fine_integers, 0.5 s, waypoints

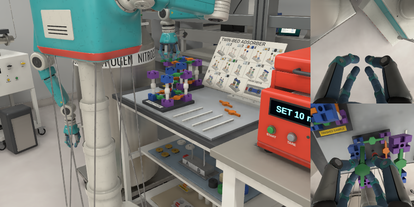R 374 -128 1074, 1 -1 -100, -94 -33 -1, 24, tips 0 -19 121, 19 0 122, 0 19 121, -19 0 122. L 82 341 592, 0 0 -100, 0 -100 0, 20, tips 0 17 123, 17 0 123, 0 -17 123, -17 0 123. Base. Camera -755 -1005 1361, 71 62 -34, 64 -76 -4
37355,-12757,107359,-25590,18207,-157,2432,0,-1870,12140,1880,0,12172,0,1902,12143,-1883,0,12157,8189,34096,59242,-31412,-3,31,1992,0,1681,12311,1677,0,12318,0,-1651,12322,-1676,0,12319,0,0,0

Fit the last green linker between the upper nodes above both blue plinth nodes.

33755,-10828,105319,-27213,15637,-174,946,0,136,10939,-1211,0,10080,0,-1105,10138,1215,0,10058,8172,34068,59244,-31406,6,62,1985,0,1687,12311,1708,0,12331,0,-1640,12347,-1708,0,12332,-14,-1,0
